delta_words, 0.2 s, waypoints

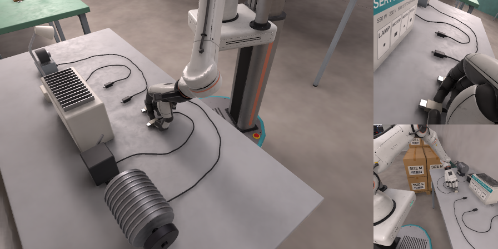R -110 599 591, -23 97 -12, -53 -3 85, 1, tips 25 49 153, 26 83 156, 9 61 101, -14 57 90, -30 56 81. Base. Camera 1457, 0 71 70, 100 0 0

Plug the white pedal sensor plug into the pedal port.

R left 1 up 13 ccw 1 close 1t501508496i502491496m500500495r500500496l501501497 B499501500
